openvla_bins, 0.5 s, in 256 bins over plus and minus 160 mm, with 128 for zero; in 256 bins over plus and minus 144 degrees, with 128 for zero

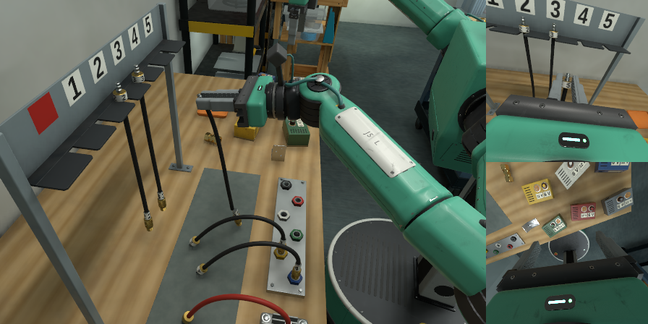R 161 -385 983, -3 76 65, 35 -60 72, 110. L -70 -116 616, -97 -5 25, 23 -62 75, 18. Camera 1450, 4 -76 -64

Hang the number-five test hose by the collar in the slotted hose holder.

128 128 128 128 128 128 255 113 53 136 130 119 133 0
